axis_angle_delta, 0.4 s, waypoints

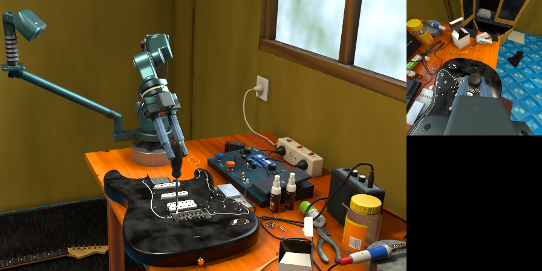R 457 -97 924, 64 13 -76, 19 -98 -1, 23. Camera 1474 -485 1359, -86 38 -34, 40 92 3

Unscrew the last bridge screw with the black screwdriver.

position: 0.3 0.2 0.1; rotation: -0.08 0.17 0.98 7.7; gripper: 0.0
